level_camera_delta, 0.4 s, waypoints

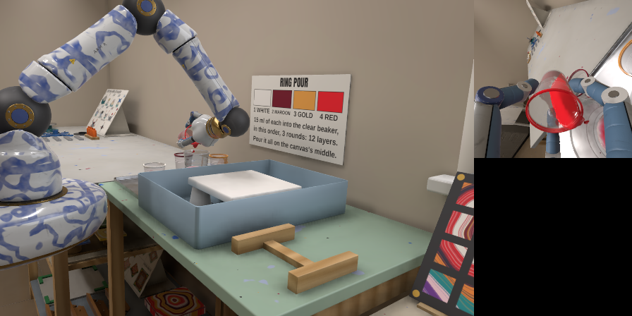R -139 143 1117, -55 25 80, 15 97 -21, 46, tips 0 -29 146, 27 17 146, -27 16 146. Base. Camera 290, 1 18 98, 100 -4 0

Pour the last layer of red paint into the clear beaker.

R497501503482500487485t500508498i489493496m510494497 B500500500
